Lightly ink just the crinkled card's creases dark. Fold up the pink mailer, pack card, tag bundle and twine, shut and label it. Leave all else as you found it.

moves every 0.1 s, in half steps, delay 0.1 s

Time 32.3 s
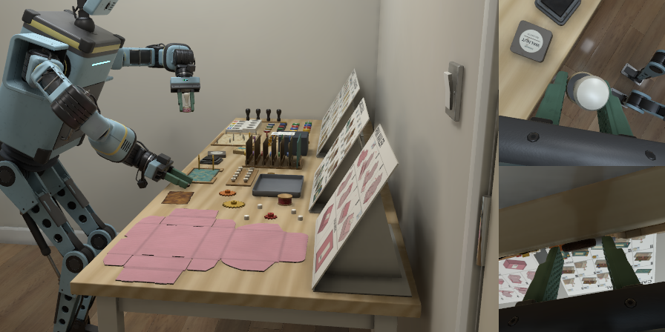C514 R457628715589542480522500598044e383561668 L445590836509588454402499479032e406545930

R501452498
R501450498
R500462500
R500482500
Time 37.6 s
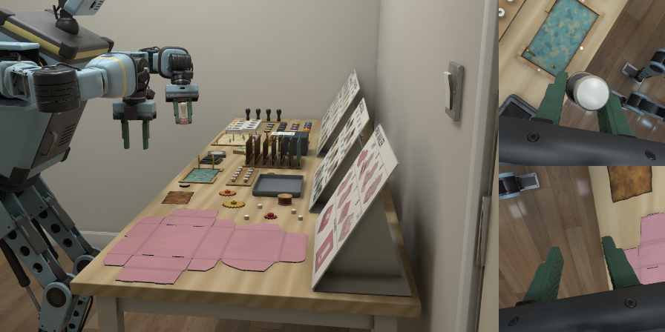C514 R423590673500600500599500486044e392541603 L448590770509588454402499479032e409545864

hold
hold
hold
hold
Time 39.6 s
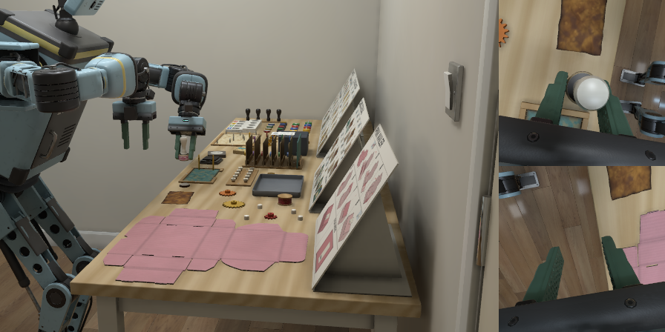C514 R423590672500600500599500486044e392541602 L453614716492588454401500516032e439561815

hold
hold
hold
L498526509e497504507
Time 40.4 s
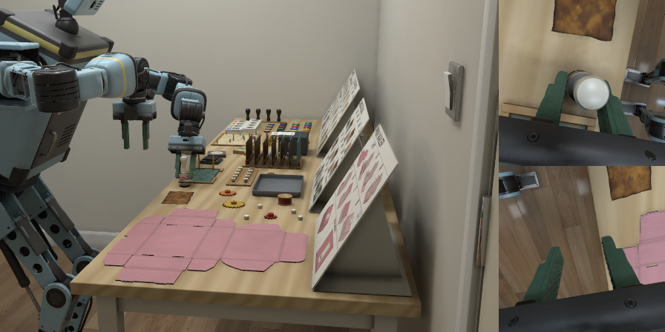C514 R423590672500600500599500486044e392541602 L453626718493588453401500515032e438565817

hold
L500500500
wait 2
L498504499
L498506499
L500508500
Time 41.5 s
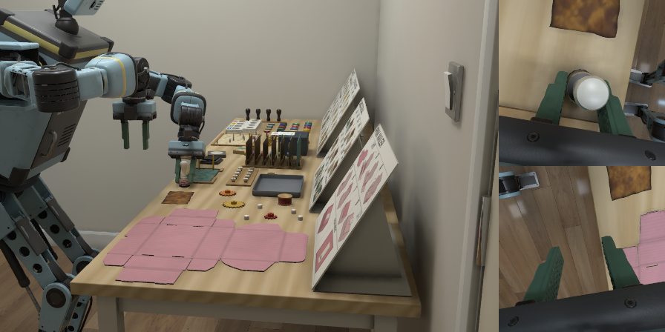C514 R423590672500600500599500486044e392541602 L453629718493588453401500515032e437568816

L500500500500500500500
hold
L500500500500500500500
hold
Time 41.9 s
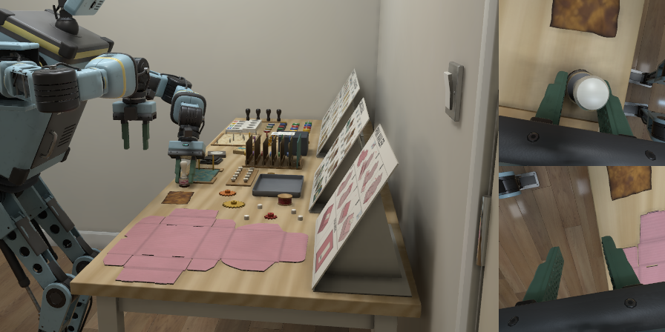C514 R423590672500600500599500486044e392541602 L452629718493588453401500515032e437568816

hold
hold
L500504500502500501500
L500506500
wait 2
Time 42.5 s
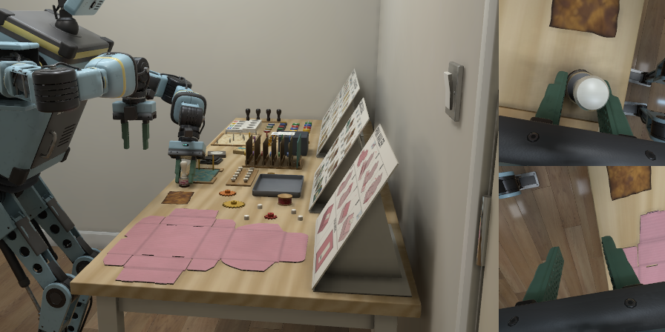C514 R423590672500600500599500486044e392541602 L452629718493588454401500515032e437568816

hold
L500506500
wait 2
L500484500
L500458500
L501430498
L500414500
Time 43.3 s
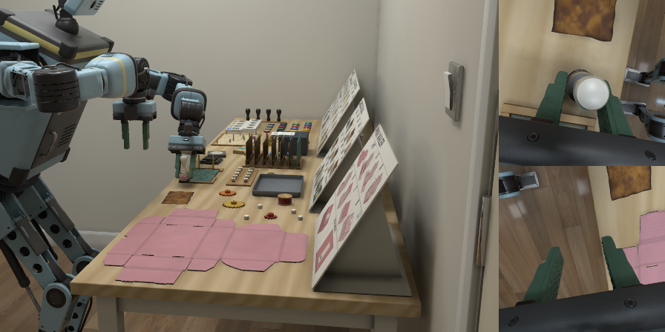C514 R423590672500600500599500486044e392541602 L453623718493588454401500515032e437566816

L502400501e513446506
L501398506e511442509
L502418530500494500500
L506446556500486500500
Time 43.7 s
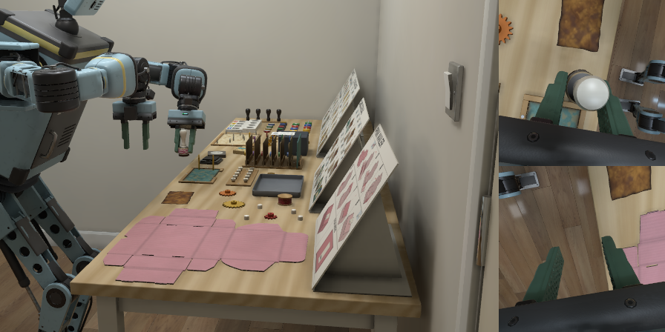C514 R423590672500600500599500486044e392541602 L453601719493588454401500514032e440555818

L508476586500480500500
L511494604500476500500
L512504612500474503500
L512504612502472501500e440490593
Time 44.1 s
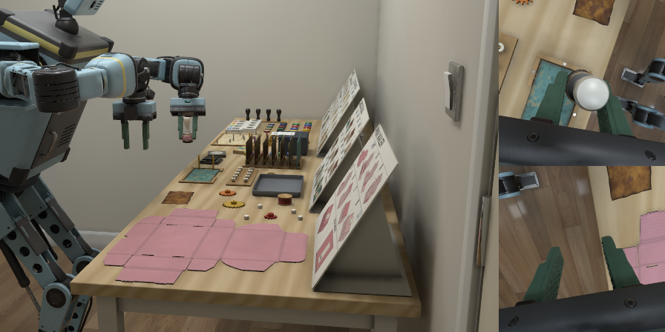C514 R423590672500600500599500486044e392541602 L455597739501588453400500498032e434552835

L512504612500472500500e433484590
L512504612500474500500
L511506614502474501500
L513504615500474500500
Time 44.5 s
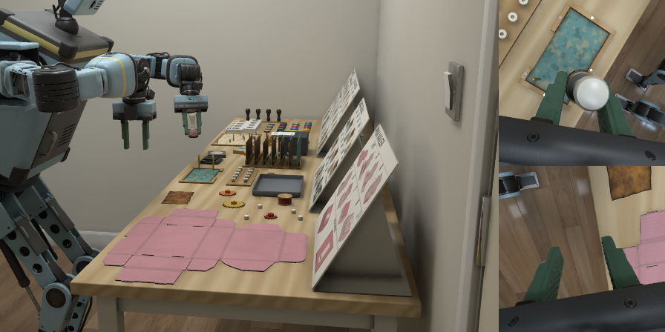C514 R423590672500600500599500486044e392541602 L457598764510588455403500477032e419549855

L514504614500472500500
L512504612500472500500
L511504614502474501500
L512506612502474501500
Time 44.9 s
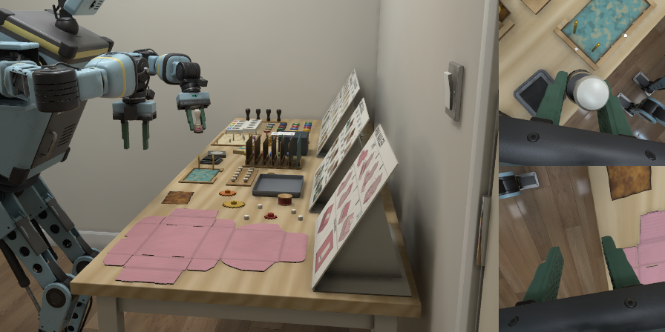C514 R423590672500600500599500486044e392541602 L459598789520588458409500458032e401547868

L513512602500474500500
L514522585500476500500
L515552545500484500500
L519574508
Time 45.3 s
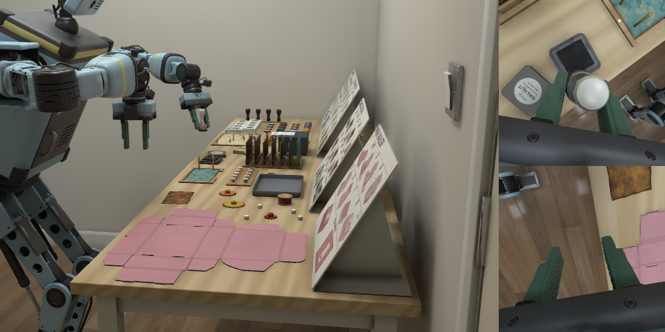C514 R423590672500600500599500486044e392541602 L462602809527589462419500442032e386543875

L512554494
L505518497
hold
L498500499
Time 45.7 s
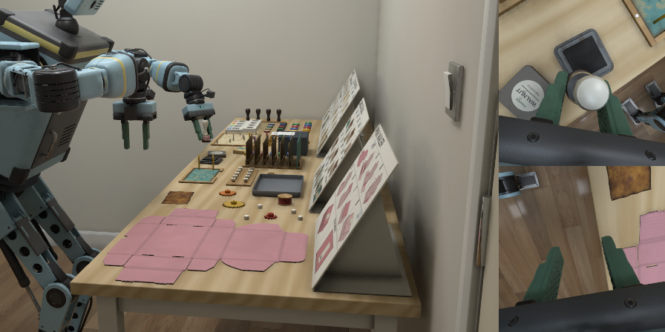C514 R423590672500600500599500486044e392541602 L464611809527589462419500441032e389546874

L501502496
L514514473e526508490
L525526453e548516479
L524532458e546516478
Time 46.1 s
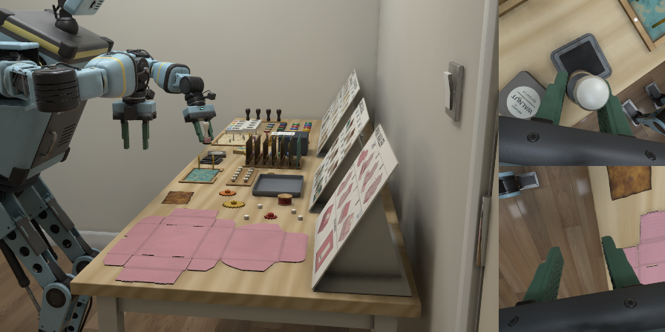C514 R423590672500600500599500486044e392541602 L466613805527589462419500441032e391547873

L513534477
L505536491
L500536497
L500524500
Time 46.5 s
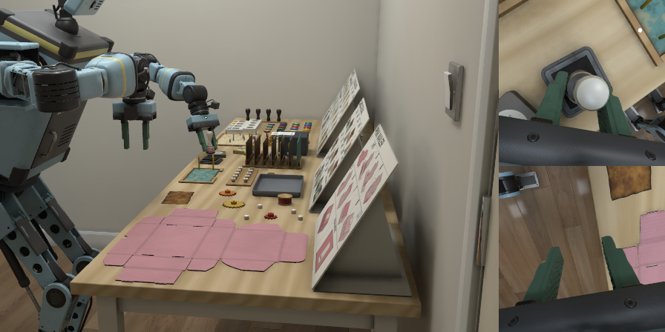C514 R423590672500600500599500486044e392541602 L468621800527589462419500441032e398550869

hold
hold
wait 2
L500502500500498500500
L500504500
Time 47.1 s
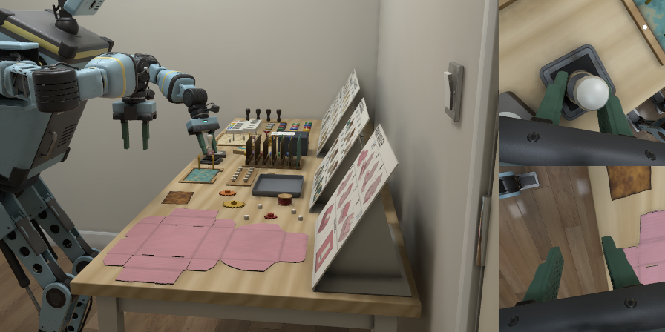C514 R423590672500600500599500486044e392541602 L468623800527589462419500441032e399551869

L500504500
L500504500
L500504500
L500504500
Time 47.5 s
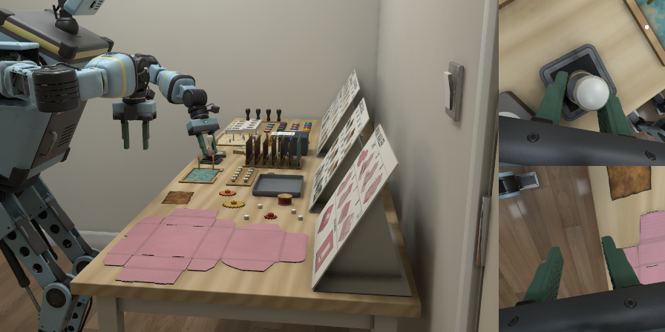C514 R423590672500600500599500486044e392541602 L468624800528589463420500440032e399551869

L500504500
L500500500
hold
hold
hold
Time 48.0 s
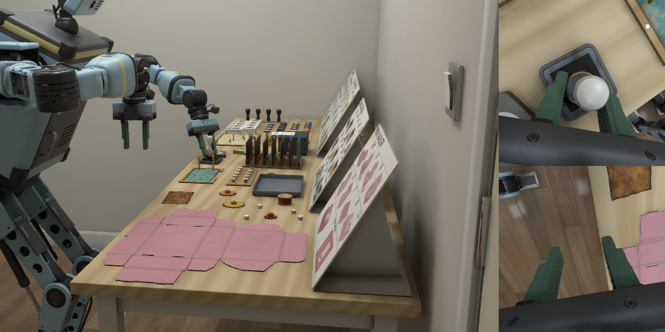C514 R423590672500600500599500486044e392541602 L468624800528589463420500440032e399551869

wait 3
L499496502
L499470502
L500448500
L500460500
hold
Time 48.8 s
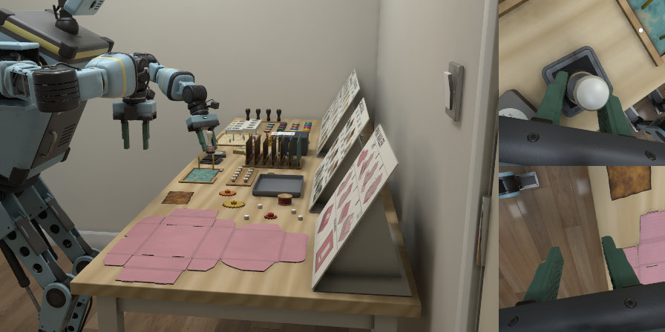C514 R423590672500600500599500486044e392541602 L468617801528588463420500440032e397549870

hold
hold
hold
R532522498508498499522 L500454500
R566546494517496498500 L500410500
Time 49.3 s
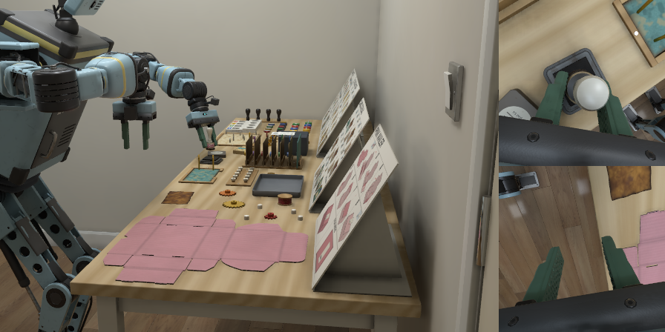C514 R424590672500600501599500487044e392542602 L468616801527589463420500441032e397548870

R577556493521496496500 L500392500
R579556494522496498500 L498402493500502500500
R579554494522494498500 L495426471500508500500
R573550495519496495500 L491456444500514500500
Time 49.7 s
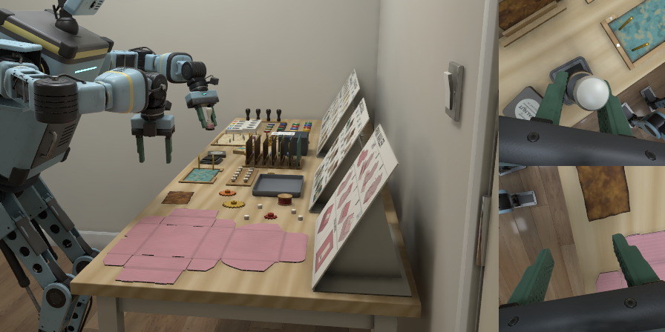C514 R439600671501599515599501489066e392548602 L468596800528588463419500441032e395545871

R547532496511498496500 L485484416500520500500e550500473
L481502400500524500500e560506464
R502500501501500498500 L480510394500524500500e566512456
L480514394500524500500e567514451
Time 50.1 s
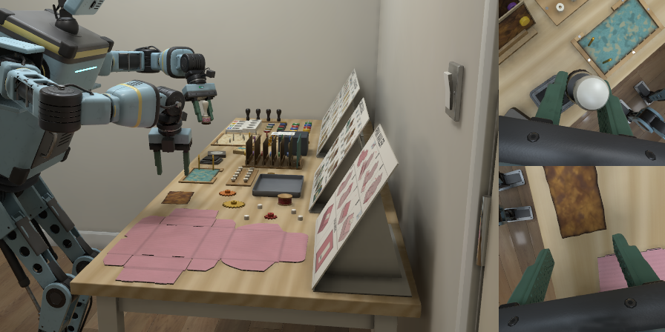C514 R449607670502597524600500491066e393552604 L465591783522588459412500453032e406545865

L480510394498526499500e568514441
L480508394498526499500e564512439
L480510394500524500500
L480512394500524500500
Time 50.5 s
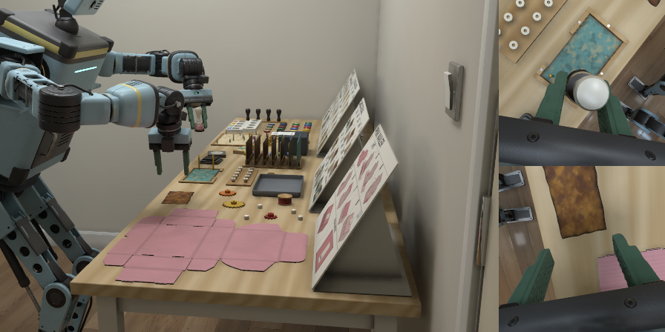C514 R449607670502597524600500491066e393552604 L461593760514588455404501470032e420548853

L480510394498524499500
L480510397500524500500
L480510397500526500500e547506412
Re500492500 L480510397500526500500e541504410
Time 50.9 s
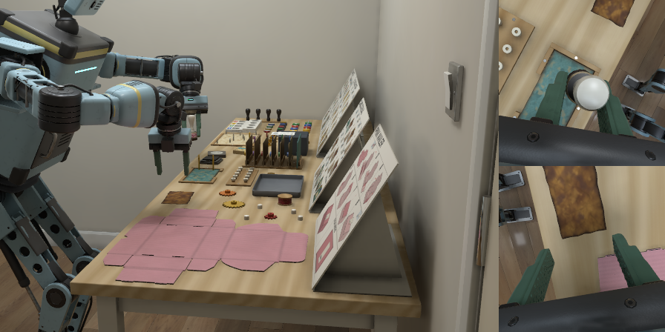C514 R449607670502597524600500491066e393552604 L457596737506588454401500488032e433551835

L480516404498524499500e532510413
L484526415498522499500
L489554434
L494572454
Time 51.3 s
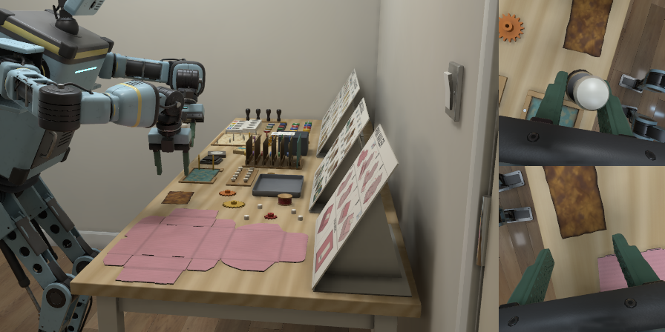C514 R449607670502597524600500491066e393552604 L453600716497588453400500507032e441553816

R500500500 L496554476499500502500
hold
hold
L500500503
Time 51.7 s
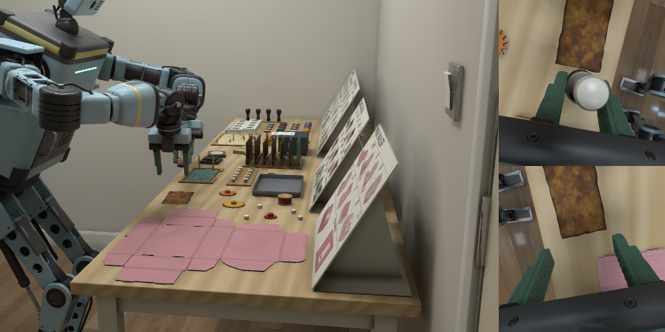C514 R449607670502597524600500491066e393552604 L453610709496588453400500509032e441559810

hold
hold
R499528507524498499500
R499556514545498498500
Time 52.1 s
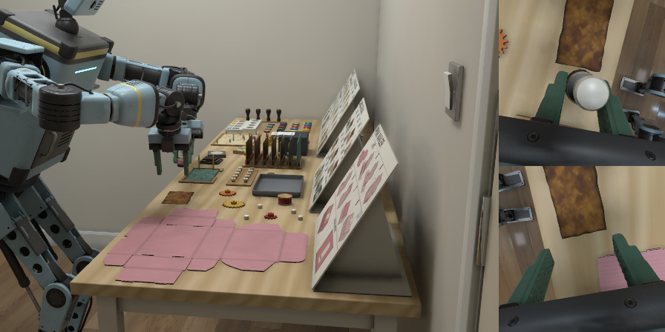C514 R449609671502595531600500492066e391553603 L453610710496588453400500509032e441559810

R498566512551500497500
R500562513548500495500
R500558510537500496500 L500500500
R499552507522500498500
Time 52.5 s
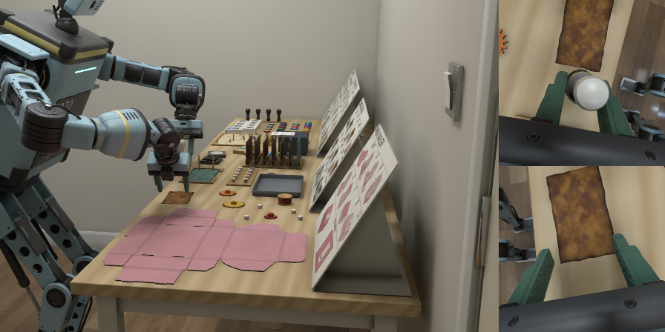C514 R449621673504581558600501492066e384562601 L453610709496588453400500509032e441559810

R501532506511500499500
R500512503
hold
hold
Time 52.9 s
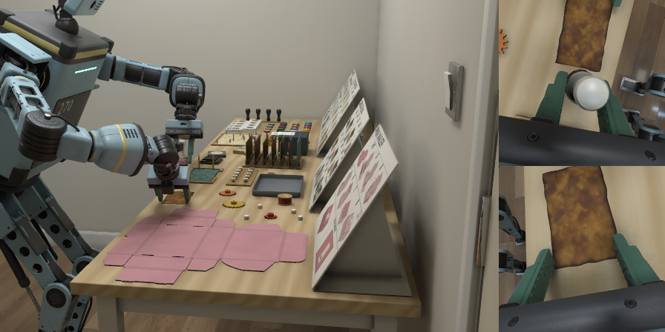C514 R450627674505577564600500492066e382568602 L453610709496588453400500509032e441559810

R501500498
R506502499
R507506498500498500500
R506508499
R503510500
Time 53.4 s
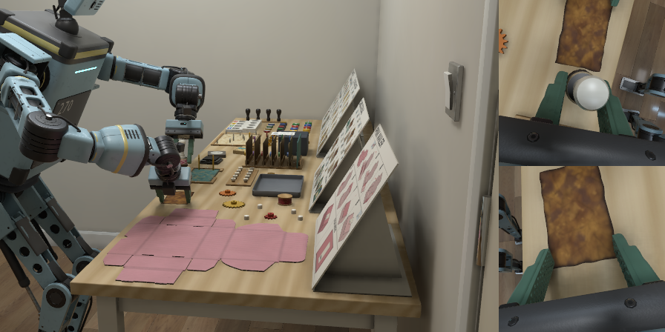C514 R451628674504577564600500493065e383568602 L453610709496588453400500509032e441560810

R498500499
R498500499
hold
hold
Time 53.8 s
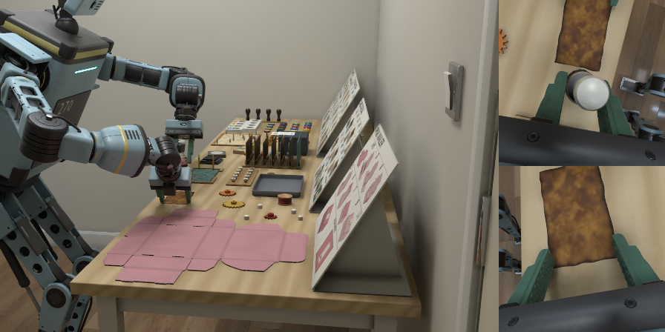C514 R451628674504577564600500493066e383568602 L453610709496588453400500509032e441560810

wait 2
R500504500 L498514455500498500500
R500508500 L495528411500496500500
R501508498 L492534391
L496532394501496498500
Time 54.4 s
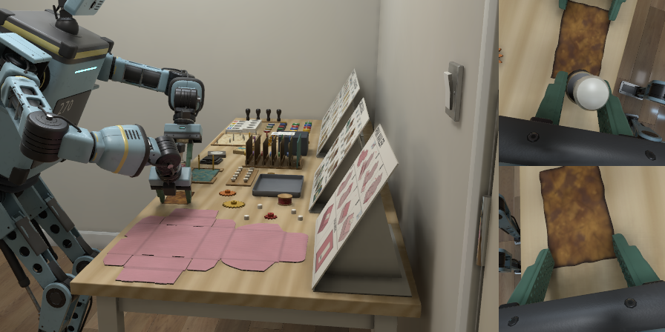C514 R451628674505576564600500493066e383568602 L452613700496588453400499507032e441562801

L495536404e488512403
L496542419498496499500e484514418
L498544442498498499500
L499542460
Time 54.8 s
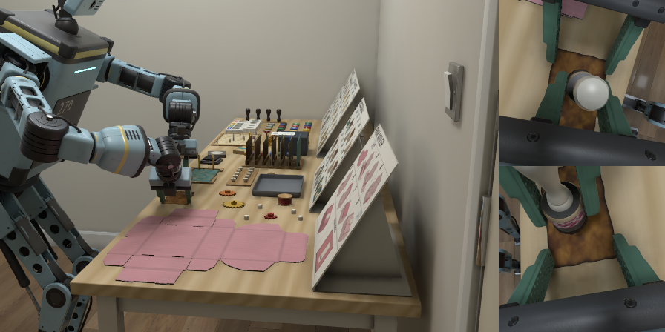C514 R451628674504576565600500493065e383568602 L451621680497589454400500505032e439565780

L501528480
hold
hold
hold
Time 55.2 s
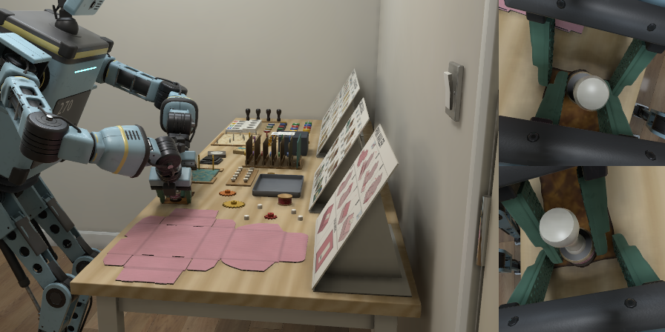C514 R451628674504576565600500493066e383568602 L451627675498588453400500505032e437568774

hold
L501504498
L501506498
L501506498
L500506500
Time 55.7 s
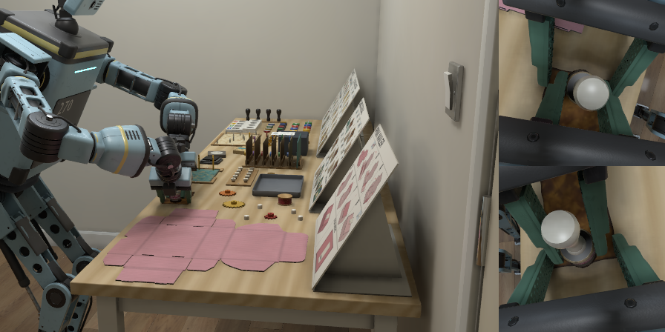C514 R451628674504576565600500493066e383568602 L451628675498588453400500505032e437569774

L500506500
L501506498
L501506498
R500500500500500500500 L500500500
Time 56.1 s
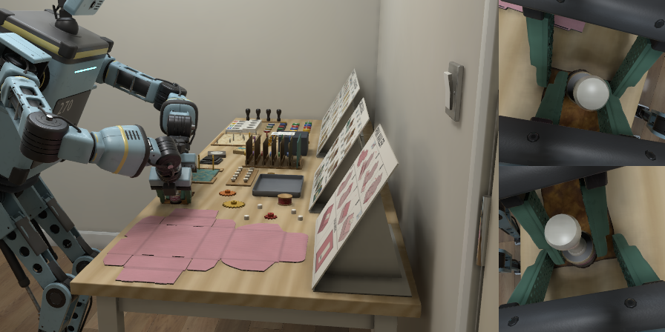C514 R451628674505576564600500493066e383568602 L451629675498588453400500505032e436569774

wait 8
R500504500
R500506500
R500510500
R500512500
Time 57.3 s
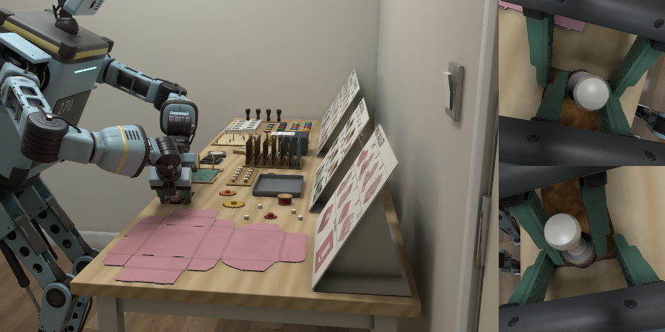C514 R451628674505576565600500493066e383569602 L451629675498588453400500505032e436569774

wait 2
L503502500
L502502501
L502502504
L501502506
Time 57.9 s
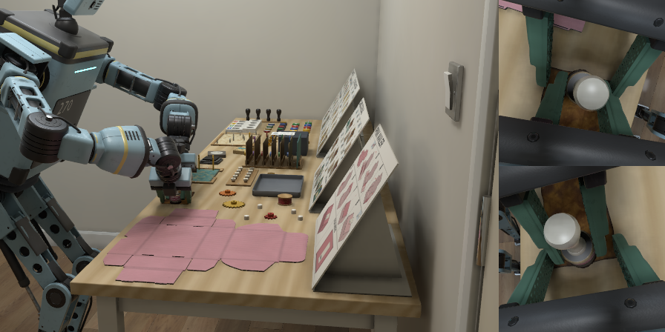C514 R451628674505576565600500493066e383569602 L451629675498588453400500505032e436569774

L501502506
L502502504
L501500506
L502502507
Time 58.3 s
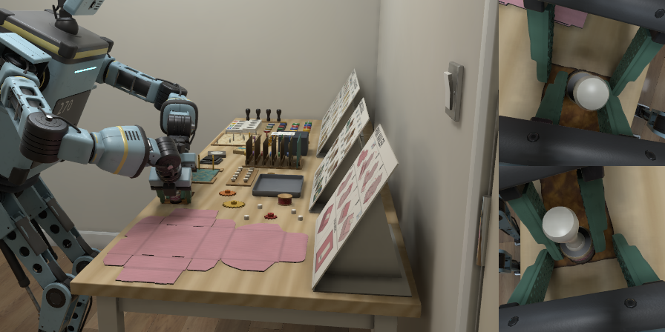C514 R451628674505576565600500493066e383569602 L451629676498588453400500505032e437569775

L504502508
L502500510
L501500511
L502502510
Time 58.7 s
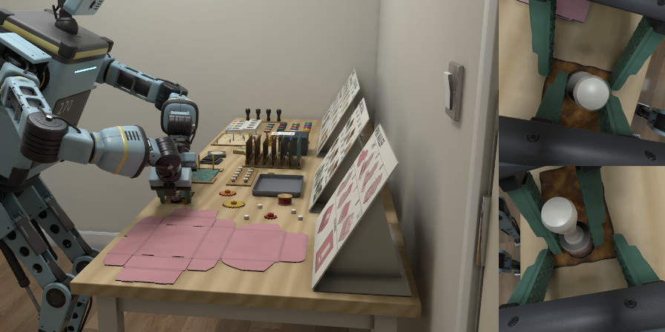C514 R451628674505576565600500493066e383569602 L451629678498588453400500505032e437569777

L502502510
L501500511
L501500511
L502502510
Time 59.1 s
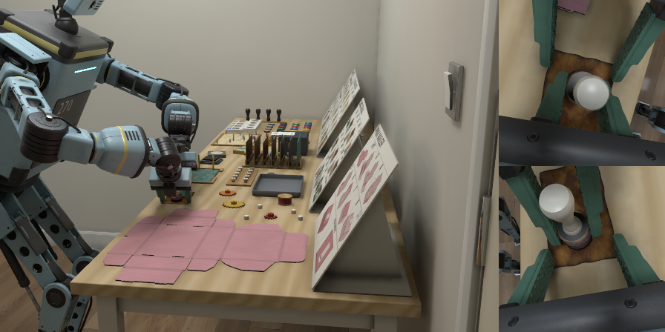C514 R451628674505576565600500493066e383569602 L451629680498588453400500505032e438570780

L502500510
L501500511
L501502511
L501502511
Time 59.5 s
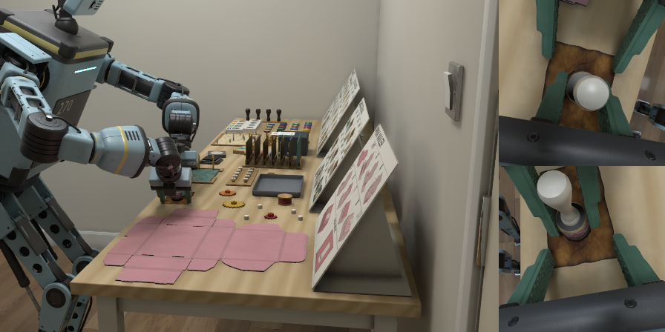C514 R451628674505576565600500493066e383569602 L451629682498588453400500505032e438570782

L502500510
L502502510
L502502510
L501500511
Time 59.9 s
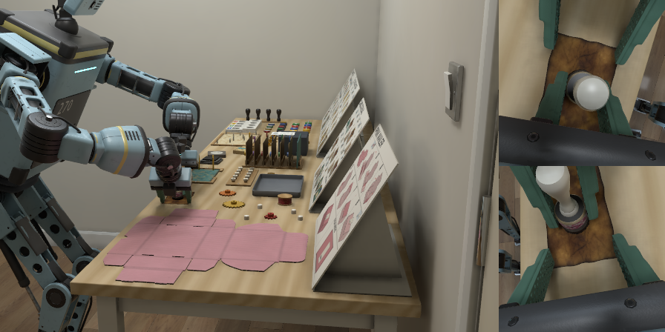C514 R451628674505576565600500493066e383569602 L451629685498588453400500505032e438570785

L501502511
L502502510
L501502511
L501502511
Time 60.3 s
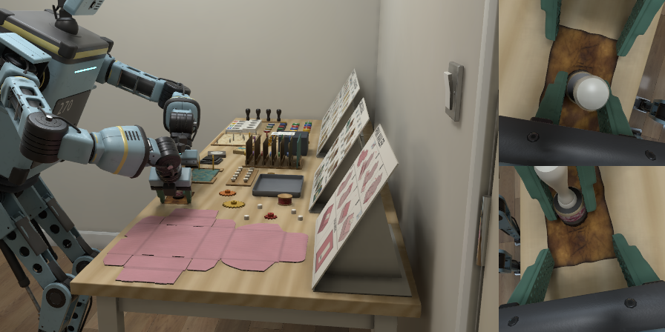C514 R451628674505576565600500493066e383569602 L451629687498588453400500505032e438570787

L501502511
L502502510
L502500510
L501500511
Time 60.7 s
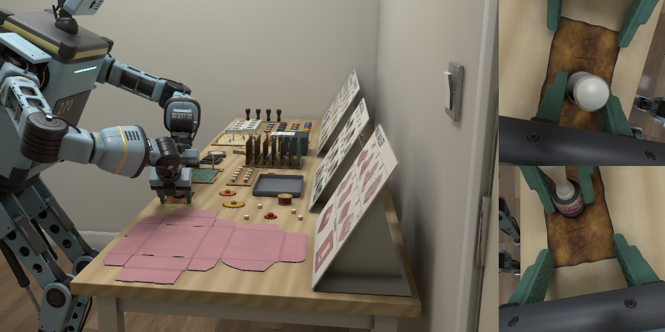C514 R451628674505576565600500493066e383569602 L451629690498588453400500505032e439570790

L501502511
L502502510
L502500510
L501500511
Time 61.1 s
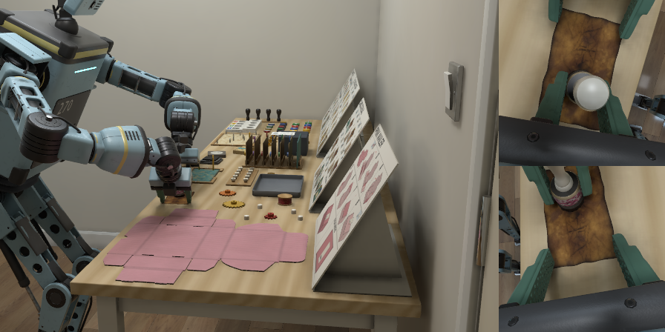C514 R451628674505576565600500493066e383569602 L451629692498588453400500505032e439570792

L501502511
L502502510
L502500510
L501500511
